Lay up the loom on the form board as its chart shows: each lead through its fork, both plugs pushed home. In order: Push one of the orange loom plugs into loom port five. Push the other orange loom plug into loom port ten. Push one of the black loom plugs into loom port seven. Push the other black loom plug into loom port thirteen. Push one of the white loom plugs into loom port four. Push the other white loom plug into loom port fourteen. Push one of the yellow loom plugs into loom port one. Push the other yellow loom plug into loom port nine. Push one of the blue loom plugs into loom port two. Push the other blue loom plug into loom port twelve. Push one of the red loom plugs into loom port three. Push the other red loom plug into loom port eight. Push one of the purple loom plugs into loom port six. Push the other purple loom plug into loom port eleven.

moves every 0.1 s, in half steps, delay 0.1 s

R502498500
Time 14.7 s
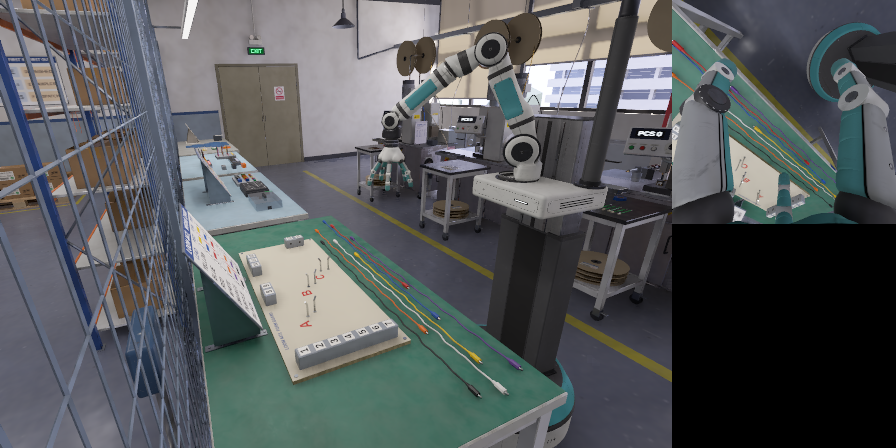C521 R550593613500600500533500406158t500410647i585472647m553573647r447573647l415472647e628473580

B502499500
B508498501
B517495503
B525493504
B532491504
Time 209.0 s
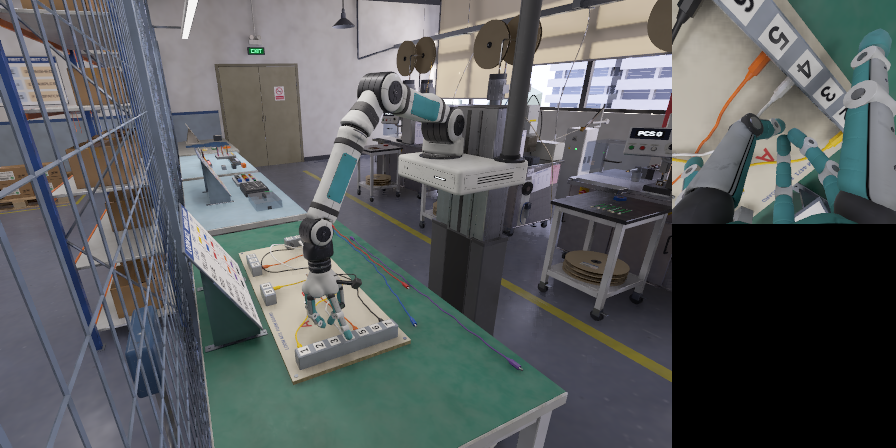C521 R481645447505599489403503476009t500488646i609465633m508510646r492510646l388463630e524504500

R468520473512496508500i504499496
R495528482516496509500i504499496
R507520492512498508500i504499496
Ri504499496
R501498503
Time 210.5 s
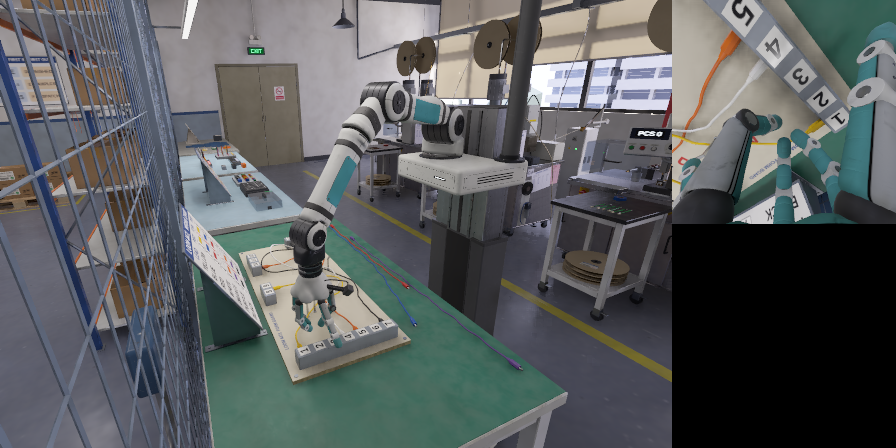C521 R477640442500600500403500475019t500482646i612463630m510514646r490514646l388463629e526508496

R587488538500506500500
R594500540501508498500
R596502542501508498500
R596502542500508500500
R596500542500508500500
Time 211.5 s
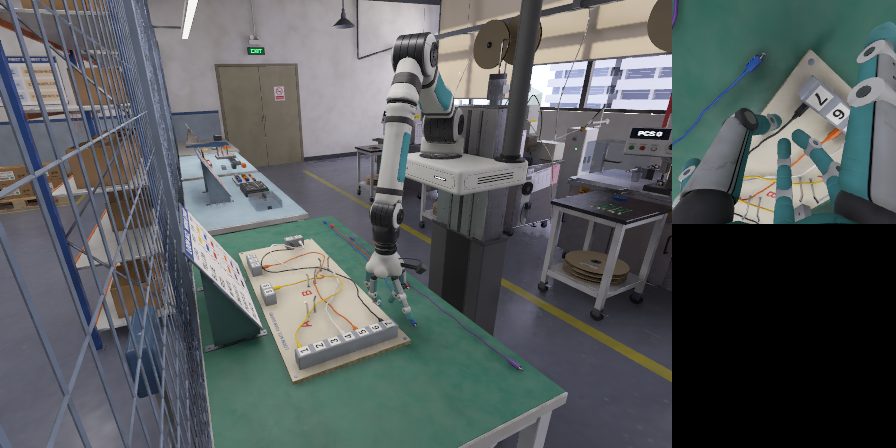C521 R527638463499600500401499489020t500482646i612463630m511514646r489515647l388463629e545481496

R583518536501506498500
R566524529500506500500
R546526521500504500500
R523518513
hold
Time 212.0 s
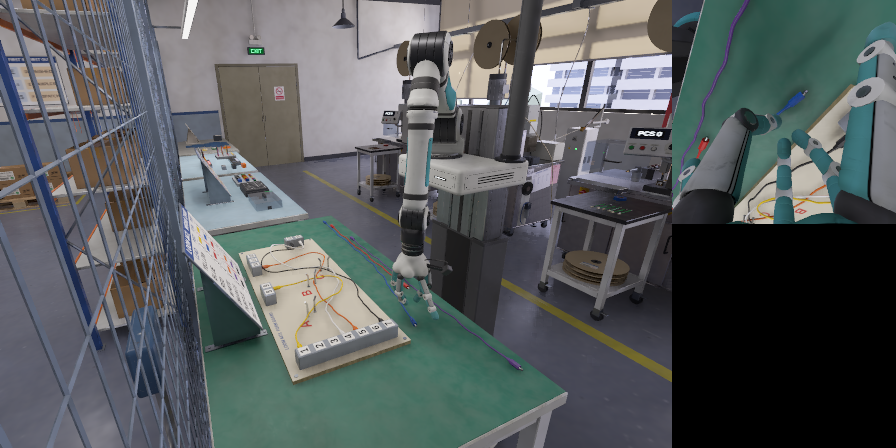C521 R544644470500600500400500493020t500482646i612463630m511514646r489515647l388463629e554482492

hold
hold
R504522487498506499500
R506546473498510499500
R505552476500508500500
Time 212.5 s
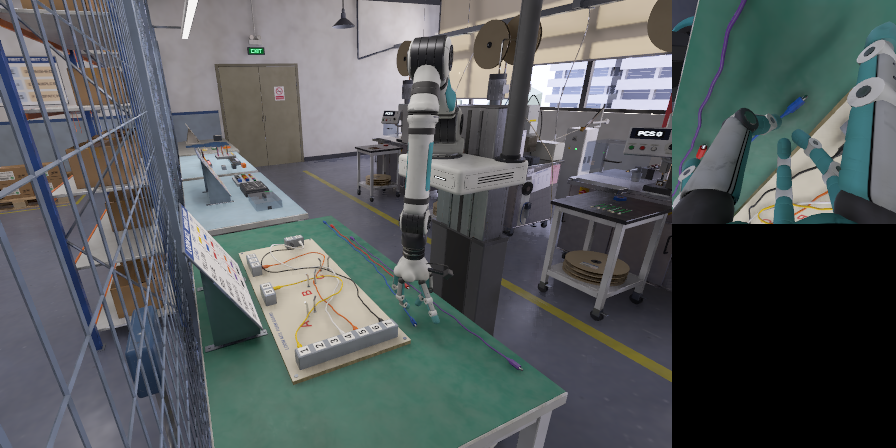C521 R545648468500600500400500496020t500482646i612463630m511514646r489515647l388463629e554484490

R504544487500504500500
R503532497
R502522501
R499510502
hold
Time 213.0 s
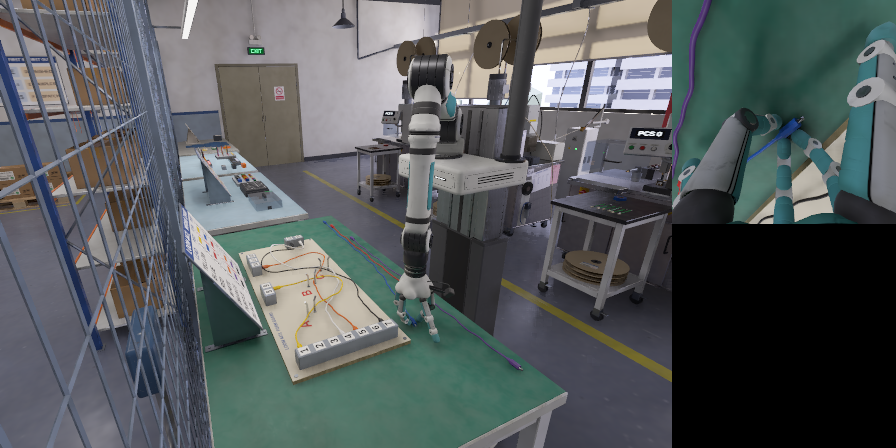C521 R545657465500600500400500499020t500482646i612463630m510514646r490515646l388463629e553495484

hold
Rt500503501i501500499m499498501r501498501
Rt500504501m498497501r502497501
Rt500504500
Rt500506497i501500499m496495497r504495497l501500501
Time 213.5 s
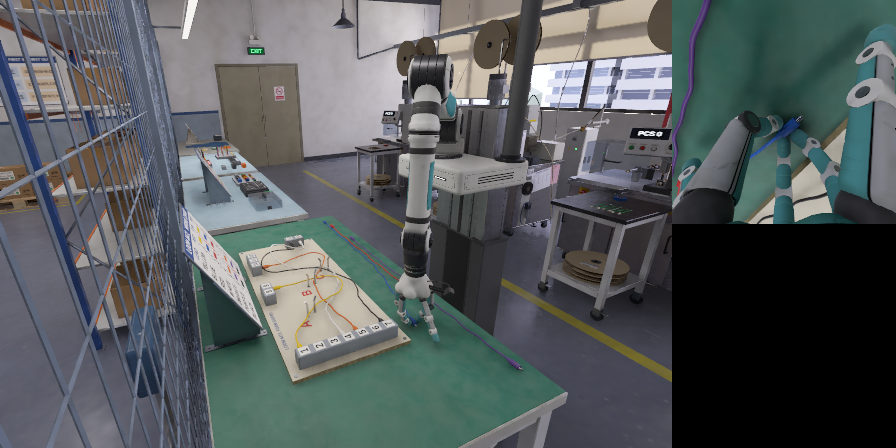C521 R545657465500600500400500499015t500485647i611464631m509513647r490513647l388463629e553495484

Rt500514491i498501501m492489492r508489492l504501504
Rt500513492i495502504m493490493r508490493l506502505
R503490503t500514492i494502505m493489493r507490493l506502505
R503470505t500517489i495501504m491486491r509487491l506502505
R501454503t500518488i498501502m490486490l506502505
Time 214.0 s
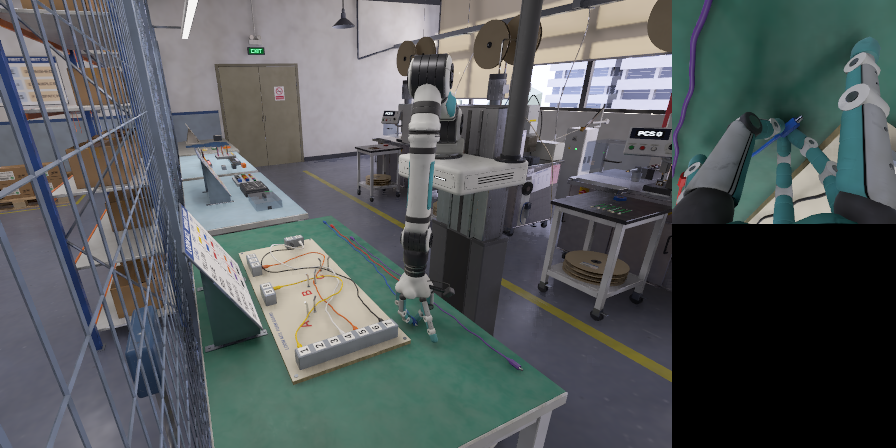C521 R545656465500600500400500499008t500488645i602467638m507510645r493510645l393465634e553494484

R499452502t500517489i499500501l506502504
R499464502t500516490m492487491r508488492l506502504
Rt500511494i498501501m495491495r505492495l506502504
R501496503t500510494m495492495r505493495l507502504
Rt500510495r504493496l507502504
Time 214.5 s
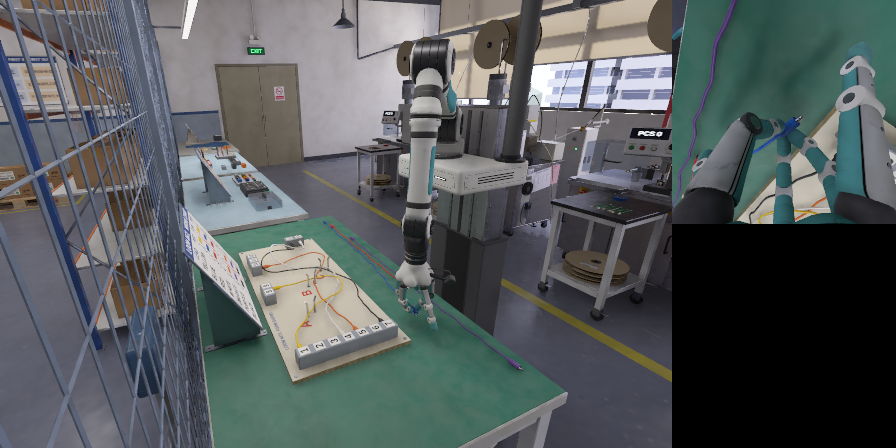C521 R545648465500600500400500499008t500488645i598468641m507510646r493510645l402468640e555486488

Rt500509495m496493495r504494496l506502504
R496484501m496493496r503495497l506502503
R487460500t500508496i505498497m497494497
R466450502498496499500t500507496l501501500
R437458501494490498500r503496497l501501500
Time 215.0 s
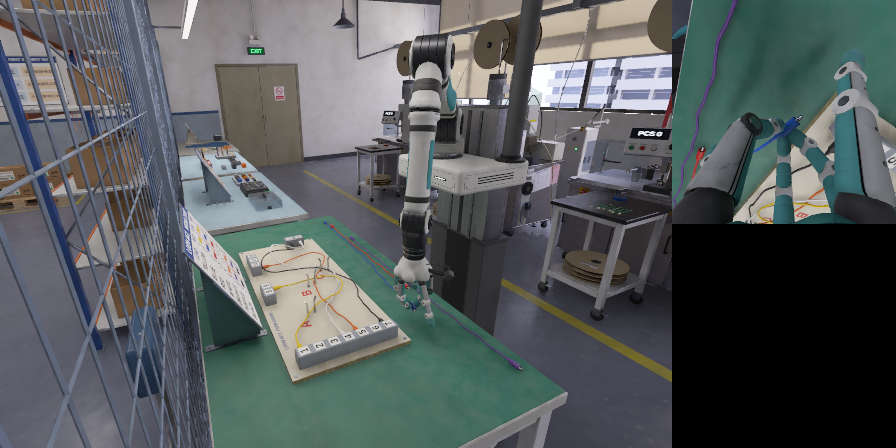C521 R543643465500600499400500499009t500488646i595469643m507510646r493510646l411471645e555483490

R412472500494486498500m498495497r502496498
R402484499494484498500t500506497
R399494496492484498500
R400502492492484498500
R407516483490486497500
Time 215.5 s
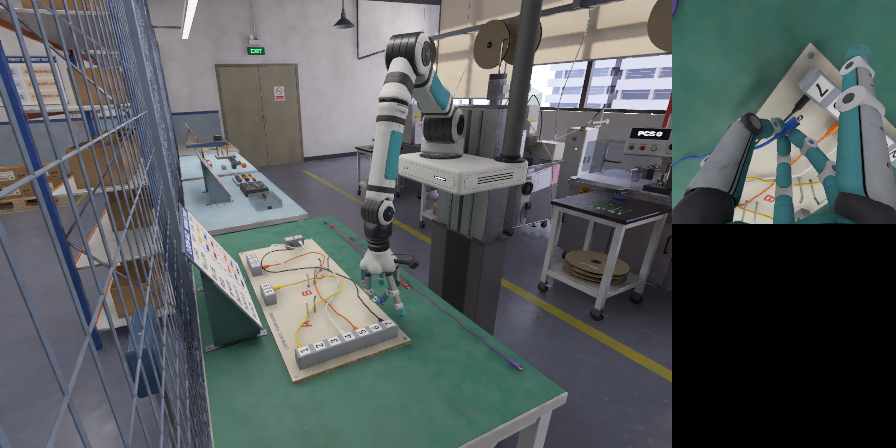C521 R518638464503600493401502485009t500487646i599468641m508510646r492510646l411472645e542481499

R417532470490488499500
R424534462492492500500
R426522460t500507496
R425508464
R425500466
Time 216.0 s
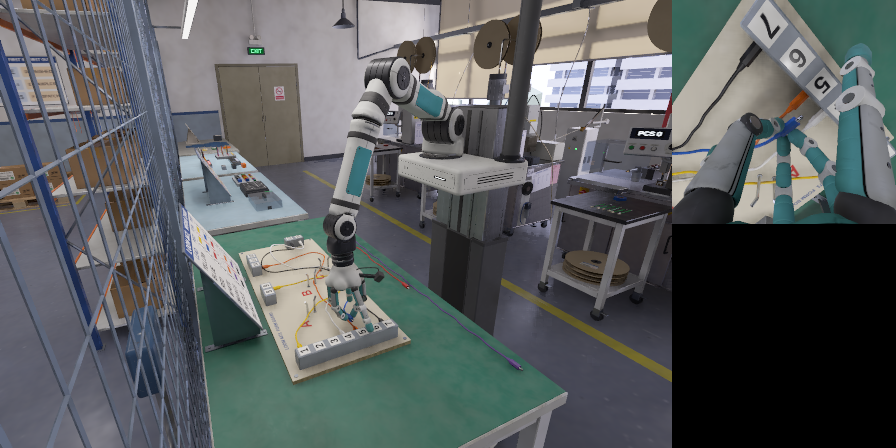C521 R496645454506599488403503477009t500487646i599468641m508510646r492510646l411472645e529494500

R424498468499498502500
R426498469m498494497
R432500468503500503500
R444506470507500504500
R464516474511498505500
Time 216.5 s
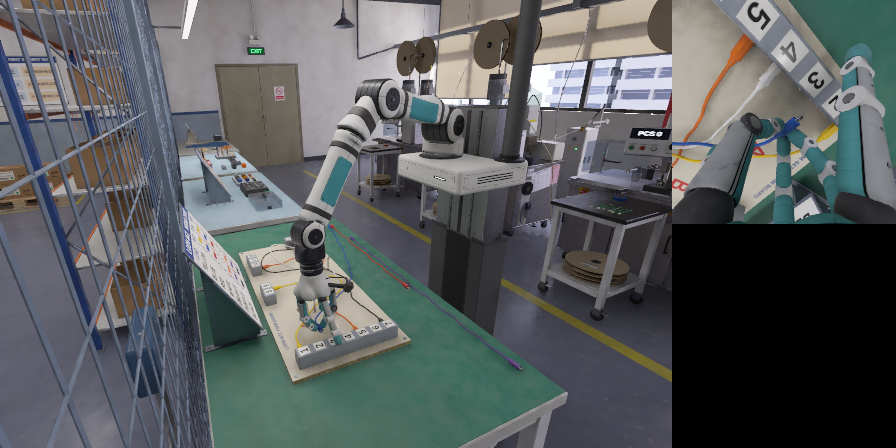C521 R476645445505599490403502477009t500487646i599468641m508510646r492510646l411472645e523506500

R489526480514496509500
R504524489514496509500
R504510495
hold
hold
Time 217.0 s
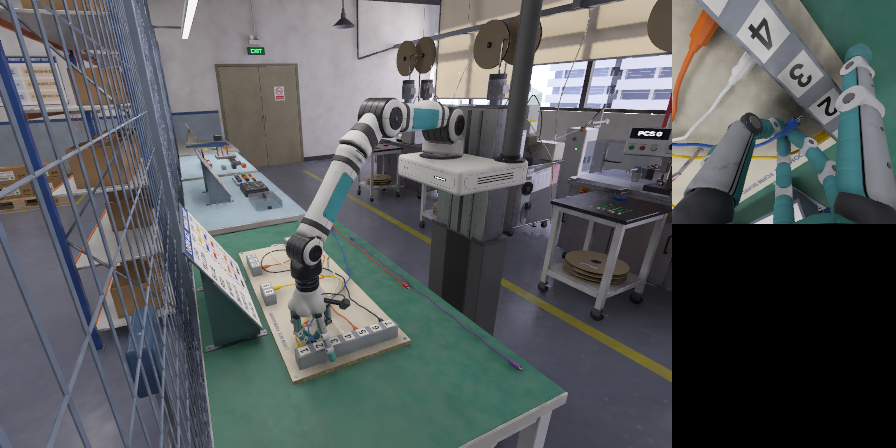C521 R473651441500600500403500474009t500487646i599468641m508510646r492510646l411472645e524518495

hold
R506498495500498500500t500514491i503499498m494488493r506490493l496498498
R508498488500496500500t500523483m489482486r511483487
R509498484t500526480i502499499m487479483r513481484l498499499
R507498483
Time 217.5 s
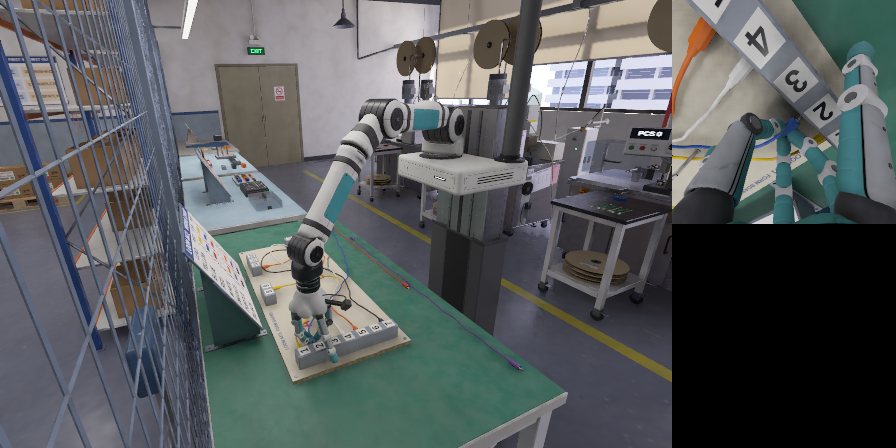C521 R474651439500600500404500473007t500489645i601467639m507510645r493509645l409470644e525518495

R509498478t500523484i499500501m489481486r511483487l502501501
R511496470t500523483m490481485r512483486
R510494474t500525482m490480485r514482485l502501501
R504496487t500525481m489481484r515482483
R501496496
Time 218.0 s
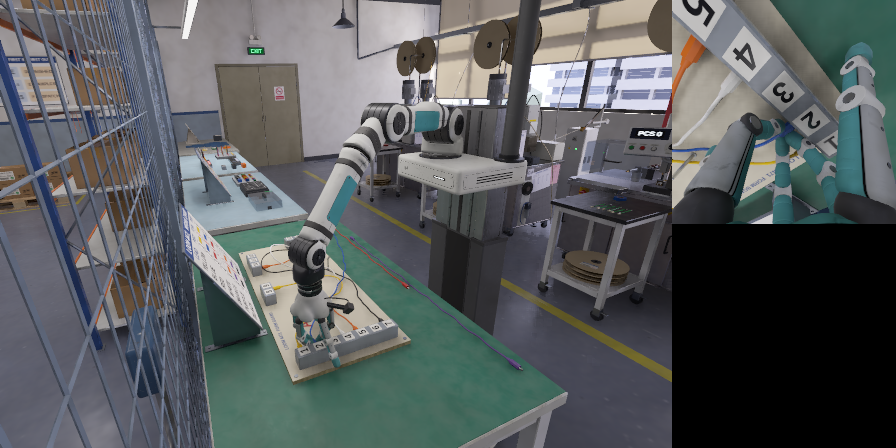C521 R475651436501600501404501473006t500489645i599468641m504509645r491509645l410471644e526521493

R498496506
hold
R501496503
hold
hold
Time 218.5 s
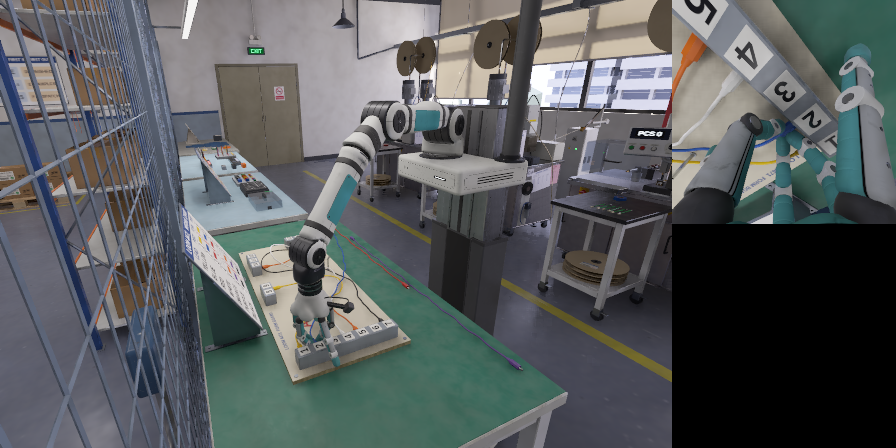C521 R475650436500600500404500473006t500489645i598468641m505509645r493509645l410471645e526520493

Rt500513492i501500500m494490493r508490493
Rt500501500m499500500r500499500
Rt500499500m500501500r499500500
Rr500500499
Rt500500499i499500501m501500499r500500499
Rt500500499m501501499r500501499
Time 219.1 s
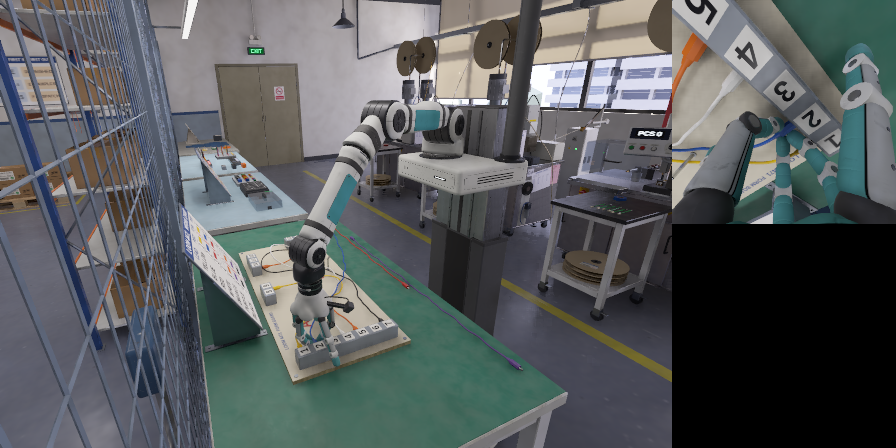C521 R475650436500600500404500473010t500486646i599468641m505511645r491510646l410471645e526520493

Rt500498499i499500501m502502500r499501500
Rm502502500r499501500
hold
Rt500501500m503502501
Rt500501500i501500500
hold
Rm503501501
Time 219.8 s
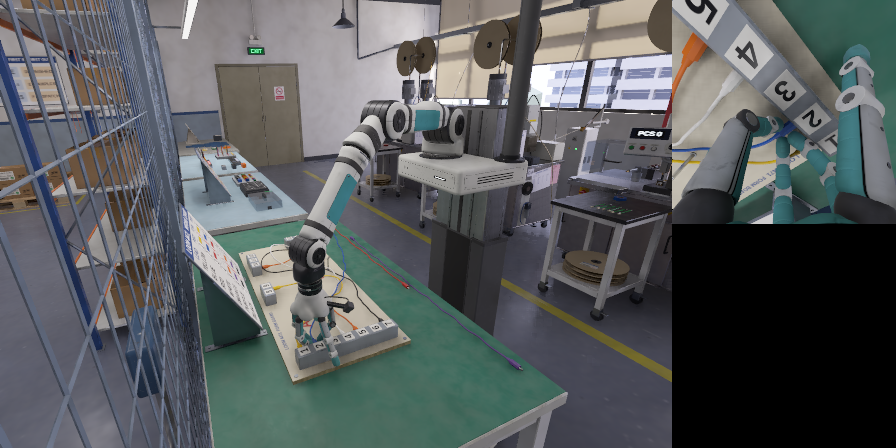C521 R475650436500600500404500473013t500485645i598468642m506512644r490511645l410471645e526520493

Rm504501501
Ri499500501
R501484503i501500500
R501456503i499500501
R501436517i500499500
R502434547t500498501i506498495m501501501r500502500l489496494
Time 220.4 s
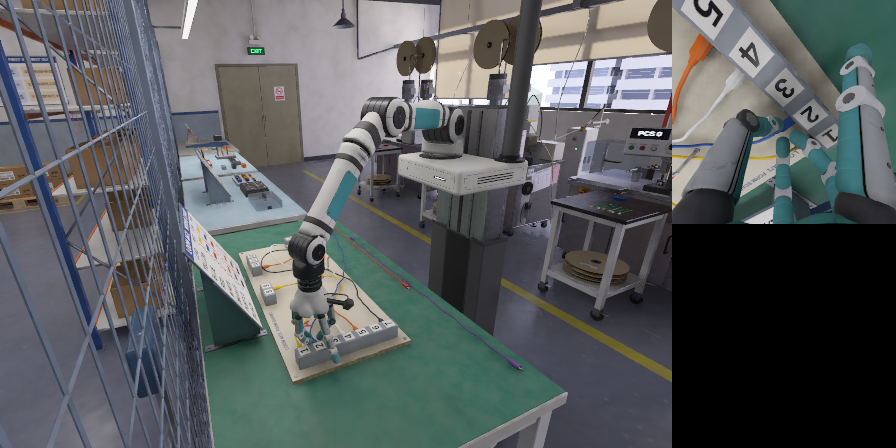C521 R475646436500600500404500473014t500485645i598468641m509513645r490511645l411471645e526516494

R503452576t500497501i506498496r499503501l487496492
R506476596i510497492m501501501l484495490
R506494607t500498501m501501501l486495490
R506500609500498500500l489496492
R506500609t500499501i507498494
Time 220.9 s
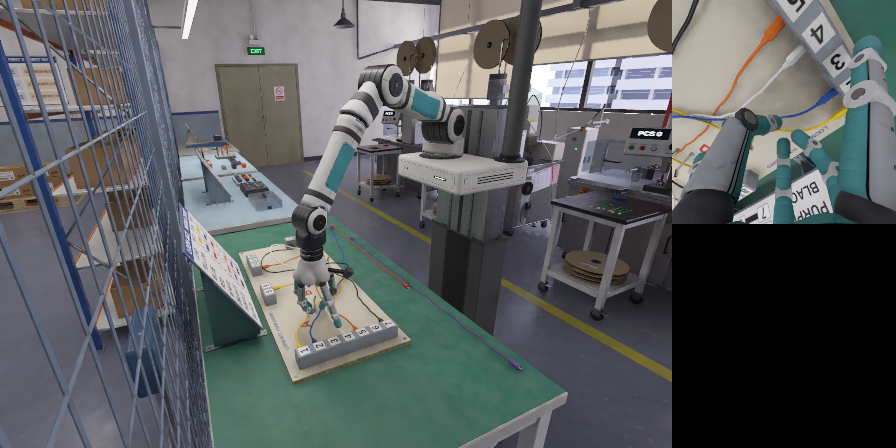C521 R476637456500600499404500473019t500483646i606465635m510514646r489514646l395466635e525497503

R506500609r500501500l497499497
R504500608
R504500608l499500499
R506498609502498501500l497499497
R506500609
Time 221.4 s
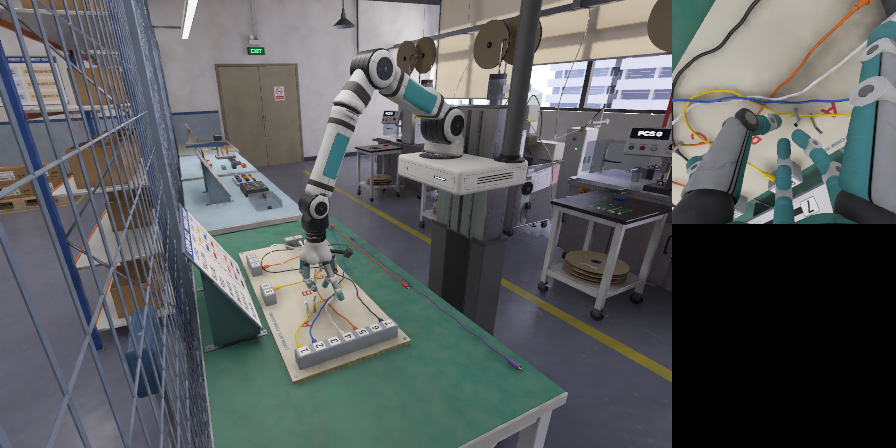C521 R477637486500600499404500472020t500482647i612463629m511514646r489515646l390464632e521487516

R506500609
R506500609
R506500609
R506500609501498498500
R504500608
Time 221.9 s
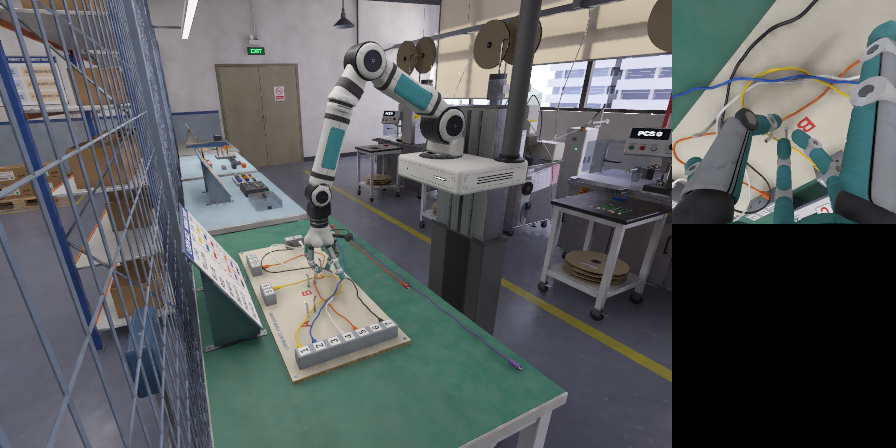C521 R478638515500600499404499471020t500482647i613463629m511514646r489515646l389464631e516481531

R505500606
R506500607502500501500
R506500609
R506500609
R506500607500498500500
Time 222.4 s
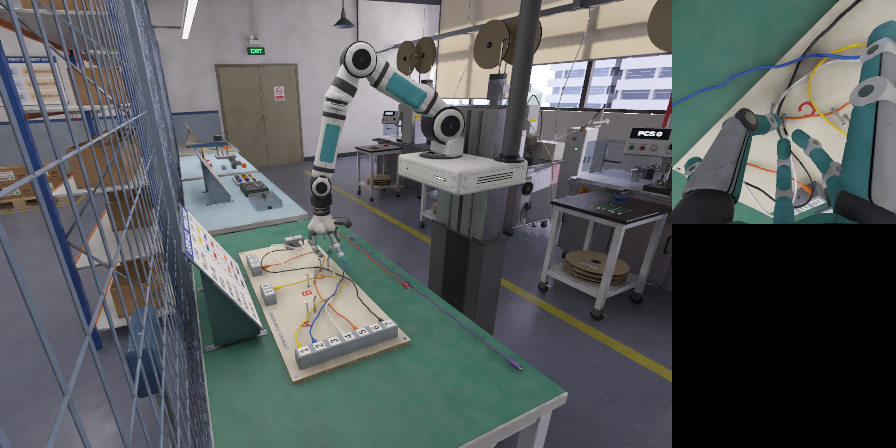C521 R479638544500600499405500470020t500482647i613463629m511514646r489515646l389464631e513479549

R506500607
R506500607
R506500607
R505500606
R505500606502498501500
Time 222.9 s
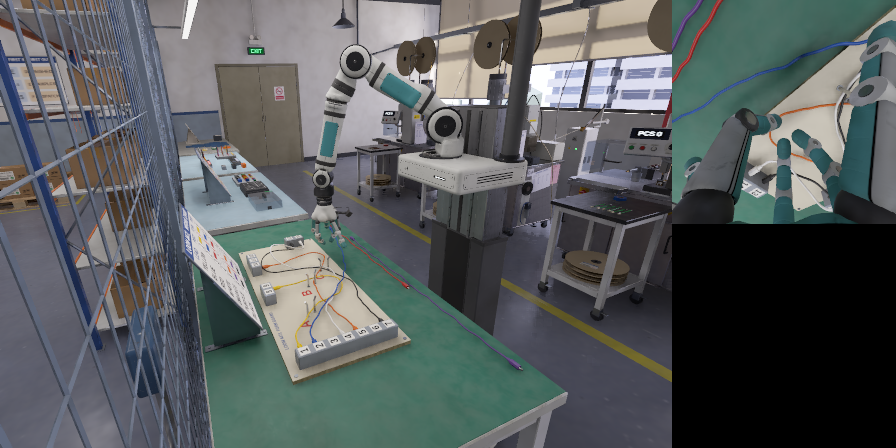C521 R481638573500600499405500469020t500482647i613463629m511514646r489515646l389464631e513479570

R506500607
R508500607
R506500607
R506500607
R507500605
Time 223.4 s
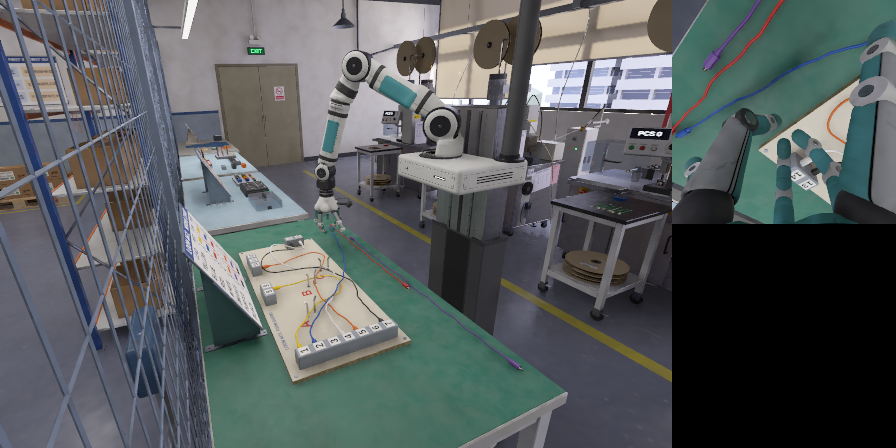C521 R482639603500600499405500468020t500482647i613463629m511515646r489515646l389464631e517482588

R507500605502498501500
R507500605
R507500605
R507502605
R504508602
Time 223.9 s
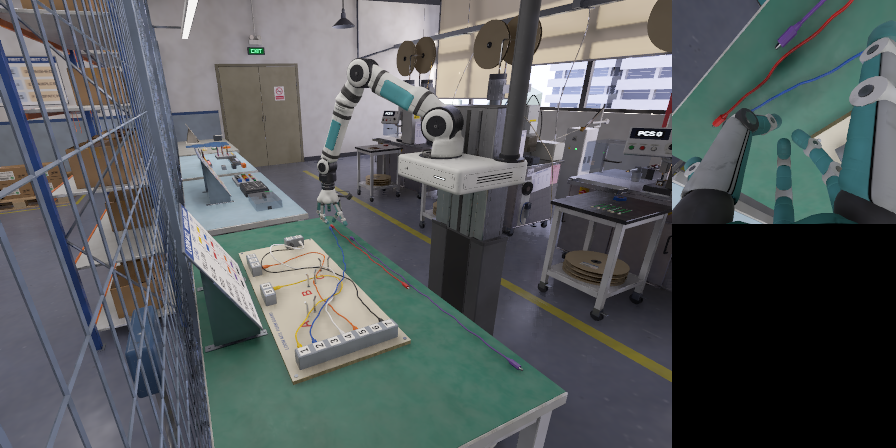C521 R483639632500600499406500467020t500482647i613463629m511514646r489515646l389464631e522487604

R506516594
R507522580
R504522562502498501500
R503514539
R503504516
